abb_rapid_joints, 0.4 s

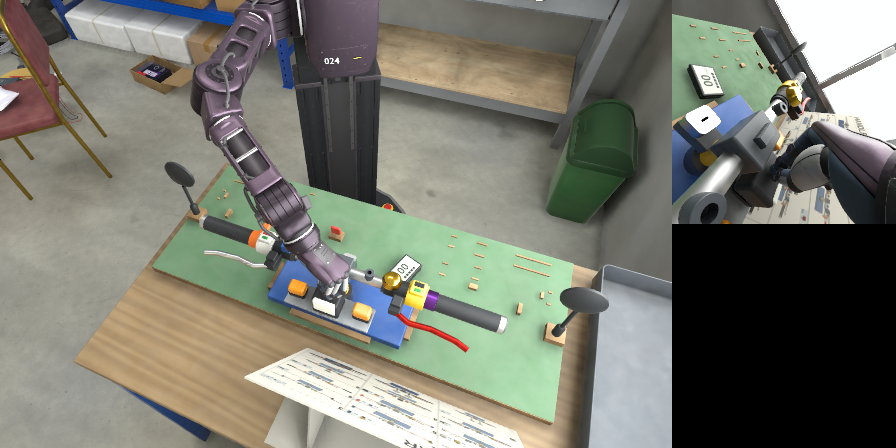R joints 96 24 -115 56 119 -36 -43, 681 -108 1001, 23 -14 -96, 52 85 0, 0, tips 11 34 104, 19 37 104, 5 41 104, -8 36 47, -18 35 43. Torso joints 704. Base. Camera 1063 -109 1725, -59 4 -80, 12 99 -5
MoveAbsJ [96.1,24.5,-114.6,56.0,118.9,-36.3,-42.6], vmax, fine, tool0;
g_MoveTo 0.0;
Set_thumb [11.1,34.2,104.3];
Set_index [18.7,37.3,103.8];
Set_middle [5.5,40.8,104.5];
Set_ring [-8.4,36.1,46.6];
Set_little [-18.5,35.3,42.6];
Set_torso [703.7];
Set_base [0.0,0.0,0.0];

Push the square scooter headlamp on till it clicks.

MoveAbsJ [99.2,25.7,-115.0,58.7,118.0,-38.7,-40.2], vmax, fine, tool0;
g_MoveTo 0.6;
Set_thumb [17.2,68.4,83.9];
Set_index [14.6,24.7,96.0];
Set_middle [2.8,24.9,94.1];
Set_ring [-8.3,35.7,47.6];
Set_little [-18.0,34.7,44.1];
Set_base [0.1,0.0,0.0];
